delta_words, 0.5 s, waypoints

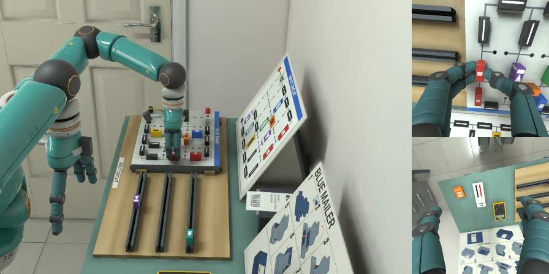R -230 626 809, 0 100 0, 16 0 99, 126, tips 0 -75 146, 12 74 147, -12 74 147. L -77 866 1339, 0 100 -4, 0 4 100, 8, tips 0 12 144, 12 -12 146, -12 -13 145. Base. Camera 931, 1 52 85, 100 -2 0

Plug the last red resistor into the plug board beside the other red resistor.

R right 1 down 1 L right 1 up 25 near 3 cw 2 open 15t500511501i500489500m500490500 B500500500
